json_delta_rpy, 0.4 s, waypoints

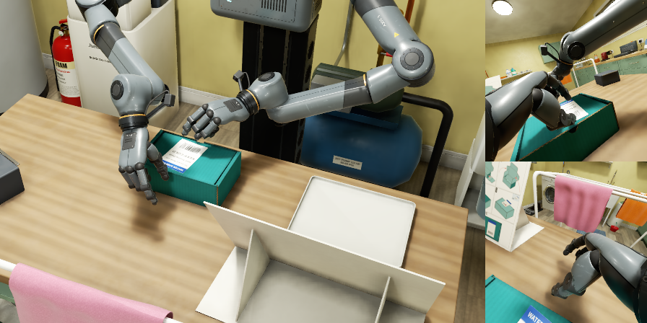R 674 -29 91, -2 43 -90, 100 7 2, 46, tips 17 4 124, 27 89 125, 6 44 75, -13 40 67. L 485 -23 109, 40 -54 -74, -79 21 -58, 16, tips 17 -24 124, 26 -69 125, 6 -44 75, -13 -40 67. Base. Camera 1552 480 1001, -73 -26 -64, -36 93 3

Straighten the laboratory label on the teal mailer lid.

{"right": {"position": {"x": -13.1, "y": 4.1, "z": -18.2}, "rotation": {"roll": 0.0, "pitch": -0.4, "yaw": -0.1}, "thumb": {"thumb_x": -0.1, "thumb_y": 0.0, "thumb_z": 0.0}, "index": {"index_x": 0.1, "index_y": 0.0, "index_z": 0.0}, "middle": {"middle_x": 0.0, "middle_y": 0.0, "middle_z": 0.1}, "ring": {"ring_x": -0.1, "ring_y": -0.7, "ring_z": -0.7}}, "left": {"position": {"x": -1.1, "y": -0.9, "z": -9.1}, "rotation": {"roll": 0.6, "pitch": -0.5, "yaw": -0.6}, "thumb": {"thumb_x": 0.0, "thumb_y": -0.5, "thumb_z": 0.3}, "index": {"index_x": -0.2, "index_y": -0.2, "index_z": 0.0}, "middle": {"middle_x": 0.0, "middle_y": -0.2, "middle_z": -0.3}, "ring": {"ring_x": -0.2, "ring_y": 0.0, "ring_z": -0.6}}}
